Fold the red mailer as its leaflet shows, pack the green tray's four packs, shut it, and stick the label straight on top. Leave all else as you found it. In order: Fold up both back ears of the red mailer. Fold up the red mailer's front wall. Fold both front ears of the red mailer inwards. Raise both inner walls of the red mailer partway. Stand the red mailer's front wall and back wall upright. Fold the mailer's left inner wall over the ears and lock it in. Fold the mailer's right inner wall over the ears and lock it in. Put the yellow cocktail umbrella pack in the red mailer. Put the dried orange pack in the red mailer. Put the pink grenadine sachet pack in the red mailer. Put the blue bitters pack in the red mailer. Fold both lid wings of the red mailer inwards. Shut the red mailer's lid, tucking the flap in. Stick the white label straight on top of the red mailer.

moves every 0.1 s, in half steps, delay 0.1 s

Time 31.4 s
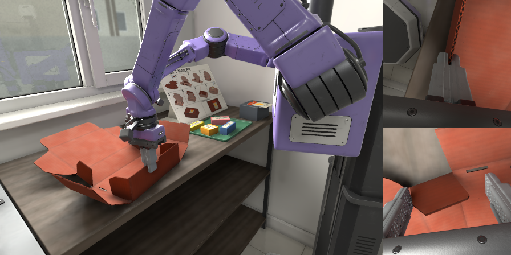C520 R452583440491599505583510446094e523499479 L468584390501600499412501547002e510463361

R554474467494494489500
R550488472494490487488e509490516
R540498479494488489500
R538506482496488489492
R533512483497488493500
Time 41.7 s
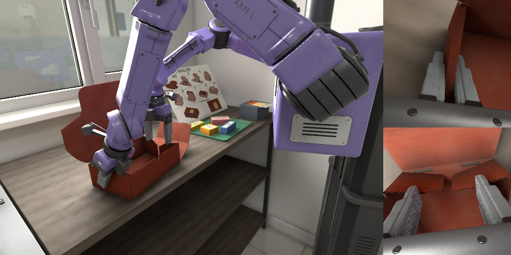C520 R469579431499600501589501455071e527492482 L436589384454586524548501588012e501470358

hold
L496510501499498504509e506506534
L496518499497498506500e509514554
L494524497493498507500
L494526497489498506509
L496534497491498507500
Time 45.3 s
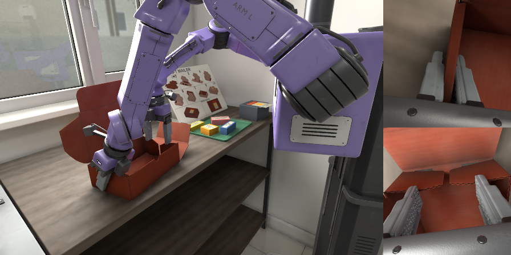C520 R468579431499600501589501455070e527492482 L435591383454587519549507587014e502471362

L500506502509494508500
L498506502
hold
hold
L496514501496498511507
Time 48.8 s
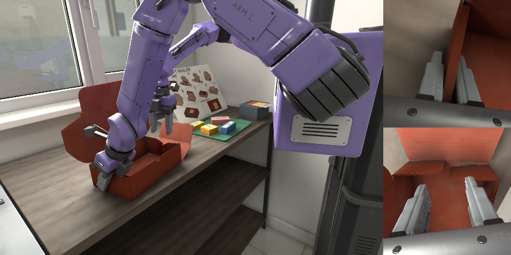C520 R472570431492600504596509474047e530487485 L436591384453586521548505588015e500471360

R519462534531406520500 L494514501
R519472544535406518481 L494518501e503514541
R518482550540408517500 Le504512545
R515492555542410513493
R512496559549412511500e533504546
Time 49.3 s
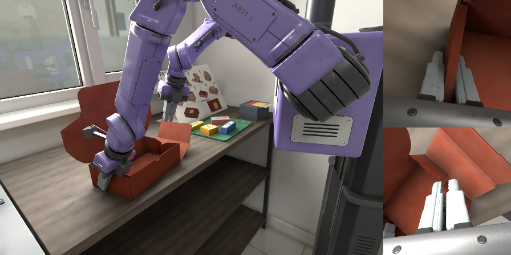C520 R477562439470594516586520547000e538482494 L436591384454586523549503587014e499472357

R514498561551418509500e534506549
R520498571543436508500e543510556
R525506579530456503500
R521534577516476501500
R513564565
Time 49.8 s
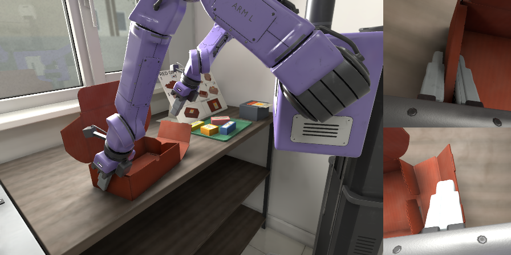C520 R483562456454585525549501587000e549484508 L436591384454586523549503587013e499472357

R501578539
R493570517e483536507
R491546503
L494518499497496508500
hold
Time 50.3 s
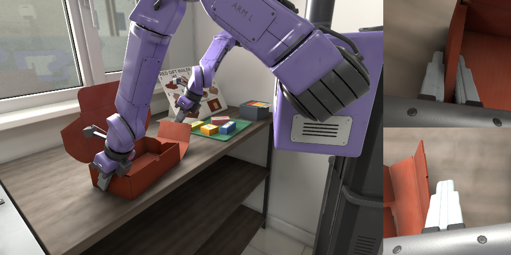C520 R483575461454585525548500588000e548491511 L436591385454586523549503587013e499472357

hold
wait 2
R494502501
R492502501
hold
hold
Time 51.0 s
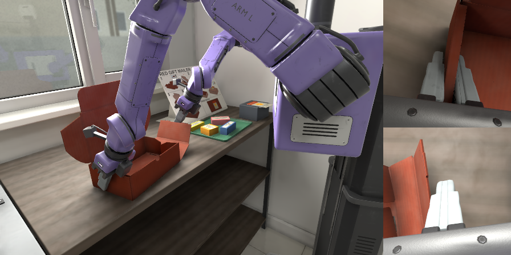C520 R482575461453585525548500588000e548491511 L436592385454586523548503588013e499472357

hold
R486498477498500502500
R474490451495502503500
R460472424489502506500e462490459
R454458415484500509520e468492462
R453462419478500510500e476500474
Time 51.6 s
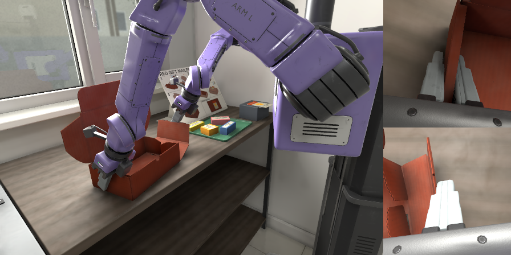C520 R479573454452585523548504587000e543489506 L436592385454586523548503588013e499472357

R458480428476498512522e479508480
R462502437473500514500e481522493
R465518443473500516515
R473534457478500512500
R479540470486498508505 L492518499
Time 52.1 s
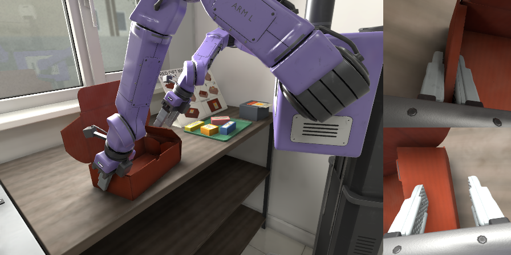C520 R470569437443582507547526584055e537493502 L436592385454586523548503588013e499472357

R487542483500498500500
R489540492512500492494
R476540488527500484500e456506436
R460542483536500480493e446510412
R459546489536500480500
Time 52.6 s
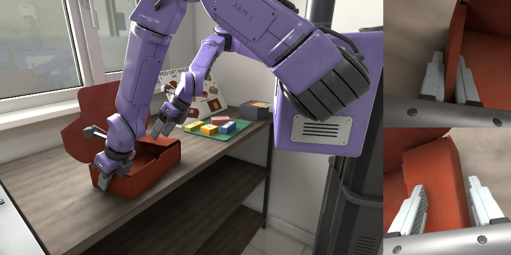C520 R467577433445583511547520586047e529496492 L436592385454586522548503588013e499472357

R469548501527500484492
R483546513518500489500
R489542514509500495489
R493538515
R496532511500500500490
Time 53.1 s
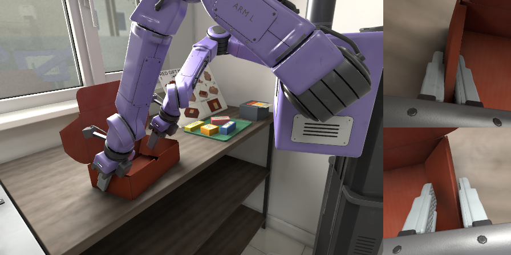C520 R463585434453584526548499588031e525499483 L435592384453586522547503588013e499472357

R500526514498500500490
R502524514500500498490
R502522513500502498490
R500516510500502498492
R499516508500502498493e497514504
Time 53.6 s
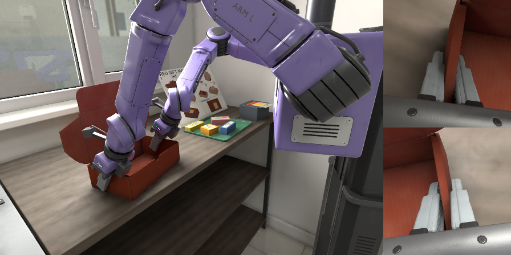C520 R463588436453584525548500588014e525499485 L435592384453586522547503588013e499472358

R499516508500502498493e498512502
R499514508500502498493
R499514506500502498494
hold
hold
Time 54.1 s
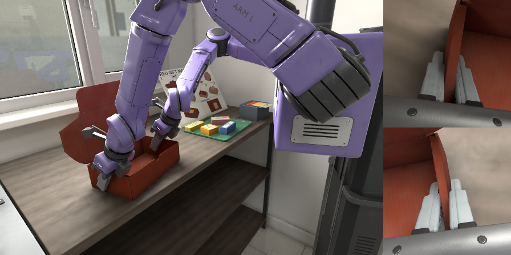C520 R463588436453585525548500588013e525500485 L435592384453586522547503588013e499472358

hold
R497522504502502498507
R495530503505502497500
R495536503507500495507
R495542503507500495507
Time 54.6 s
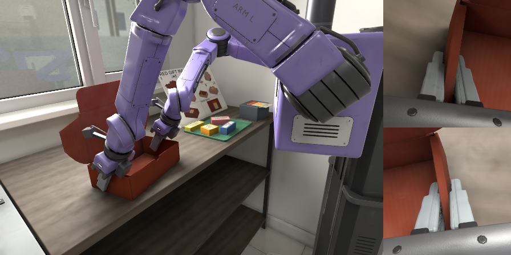C520 R463588436453584526548499588014e525500485 L435592384453586522547503588013e499472357

R497542506509502493507
R497540506511504494500
R497538508511504496500
R495538507
R495536505510502502500
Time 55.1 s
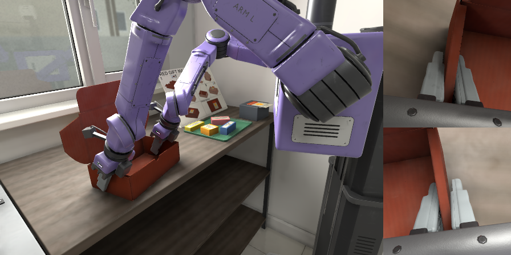C520 R464591436458586529547494588015e524502482 L435592384453586522547503588013e499472357

R493534505510502502525
R493526507514500498500
R493514507520502499500e487510467
R493506507522502500500e488504463
R493504507520504501500
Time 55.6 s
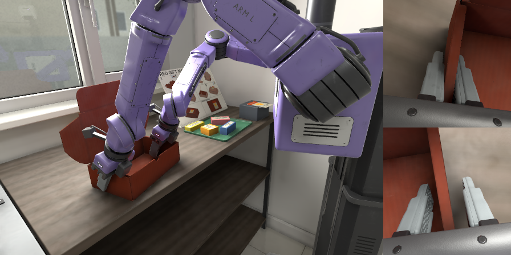C520 R464592436461587532546488588040e523503481 L435592384454586522547503588013e499472357

R493506505514504502500
R493506505
hold
hold
R492494499485502514505 L496512499
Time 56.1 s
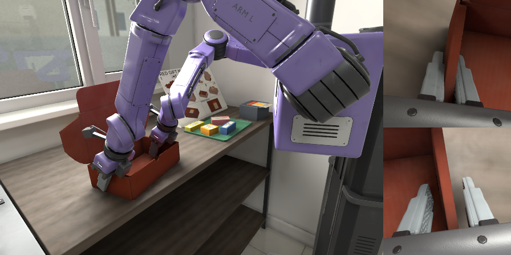C520 R464591437463585538546481587040e522502477 L436592384454586522547503588013e499472357

R493476495470504523500 L496508501e511504544
R515438505470510523500e535456567 L492508525497508508500e510508548
R549406521483518513500e545430557 L486508558497518508500e503518551
R587390546495532503500e559408547 L477508612499532508500e491532551
R610396566500544500500e570400543 L473510656499542508500
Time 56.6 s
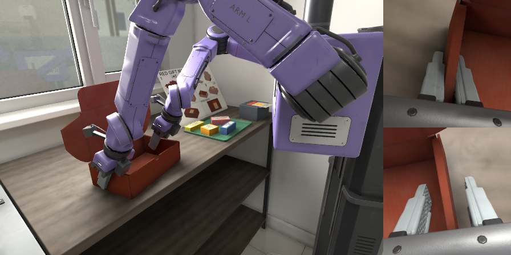C520 R467583438455585528552499585045e527496487 L434592388455586524551503586013e499472358

R612422578500552500500 L469510690499550508500
R598448578500552498500 L470510694499550508500
R566474566500544498500 L474508662501542508500
R536488549502534498500 L480508616501532508500e463582504
R515498529502520498500 L487508565503518509500e480550509
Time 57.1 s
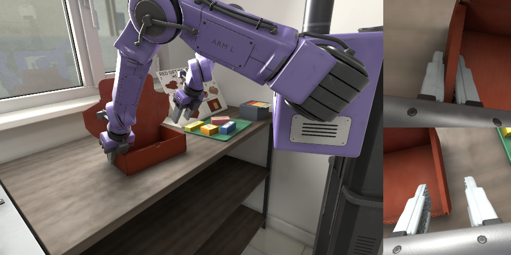C520 R488566452466585541577501563045e541478494 L430592424465586537577503564013e488488355

L489508531503508509517e496520513
hold
R500502502
hold
L495508503501500504515
